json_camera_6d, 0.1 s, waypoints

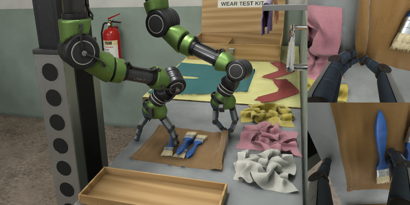R 9 133 1369, 5 94 33, 94 6 -32, 126, tips 0 -75 146, 12 74 147, -12 75 146. L 270 103 1396, 18 94 29, -93 6 37, 0, tips 0 6 146, 12 -4 147, -12 -6 147. Base. Camera 1405, -5 -94 -34
{"right": {"position": [0.009, 0.133, 1.369], "rotation": [0.325, -0.332, 0.886, 0.944, 0.064, -0.323], "gripper": 0.126, "thumb": [0.000, -0.075, 0.146], "index": [0.012, 0.074, 0.147], "middle": [-0.012, 0.075, 0.146]}, "left": {"position": [0.270, 0.103, 1.396], "rotation": [-0.327, 0.334, -0.884, -0.928, 0.063, 0.367], "gripper": 0.000, "thumb": [0.000, 0.006, 0.146], "index": [0.012, -0.004, 0.147], "middle": [-0.012, -0.006, 0.147]}, "base": [0.000, 0.000, 0.000]}

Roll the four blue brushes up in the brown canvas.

{"right": {"position": [-0.001, 0.133, 1.371], "rotation": [0.326, -0.326, 0.887, 0.944, 0.060, -0.325], "gripper": 0.125, "thumb": [0.000, -0.076, 0.145], "index": [0.012, 0.074, 0.146], "middle": [-0.012, 0.073, 0.147]}, "left": {"position": [0.270, 0.104, 1.395], "rotation": [-0.327, 0.334, -0.884, -0.928, 0.063, 0.367], "gripper": 0.000, "thumb": [0.000, -0.018, 0.132], "index": [0.012, 0.014, 0.137], "middle": [-0.012, 0.014, 0.137]}, "base": [0.000, 0.000, 0.000]}
